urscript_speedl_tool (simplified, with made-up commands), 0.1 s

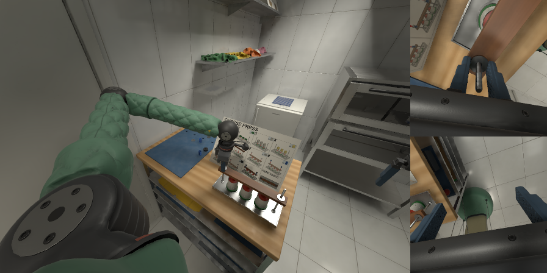R 566 344 219, 0 100 0, 74 0 -67, 110. L 91 508 472, 0 100 0, -33 0 -94, 26. Base. Head 42 34. Camera 1545, 0 57 82, 100 0 0

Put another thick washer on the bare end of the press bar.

right: speedl(in_tool([0.000, 0.000, 0.000, 0.00, 0.00, 0.00]), a=5)
right: rq_move(0)
left: speedl(in_tool([0.000, 0.000, 0.000, 0.00, 0.00, 0.00]), a=5)
left: rq_move(166)
set_base([0.000, 0.000, 0.00])
set_head([0.00, 0.00])
